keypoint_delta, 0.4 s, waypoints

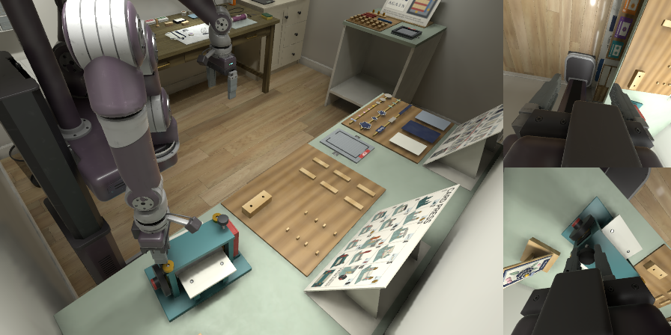R -181 657 387, -1 100 0, -5 0 100, 28. L -78 531 947, 0 100 0, 70 0 -71, 94. Base. Camera 1679, 3 69 72, 100 -5 0

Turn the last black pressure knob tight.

R502500498492499526514499466 L501500499500500501500500501
